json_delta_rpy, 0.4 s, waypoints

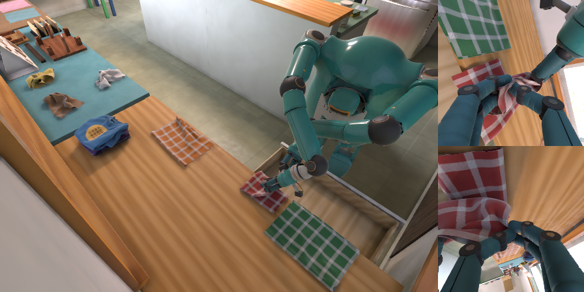R 566 -67 896, 22 -57 -79, 96 -1 27, 0, tips 0 -1 141, 12 4 145, -12 8 145. L 477 -40 887, 85 8 -52, 50 -42 76, 0, tips 0 3 142, 12 -7 144, -12 -4 145. Base. Camera 1119 162 1761, -51 -43 -74, -65 76 0

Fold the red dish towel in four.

{"right": {"position": {"x": -0.1, "y": 1.0, "z": -3.0}, "rotation": {"roll": -0.2, "pitch": 0.1, "yaw": 0.0}, "thumb": {"thumb_x": 0.0, "thumb_y": 17.3, "thumb_z": -11.3}, "index": {"index_x": 0.0, "index_y": -16.4, "index_z": -9.9}, "middle": {"middle_x": 0.0, "middle_y": -19.7, "middle_z": -9.7}}, "left": {"position": {"x": -0.9, "y": 1.6, "z": -2.9}, "rotation": {"roll": -0.8, "pitch": 0.1, "yaw": 0.7}, "thumb": {"thumb_x": 0.0, "thumb_y": -19.9, "thumb_z": -12.9}, "index": {"index_x": 0.0, "index_y": 16.6, "index_z": -8.4}, "middle": {"middle_x": 0.0, "middle_y": 16.8, "middle_z": -10.1}}, "base": {"forward": 0.1, "left": -0.7, "turn_left": 0.0}}
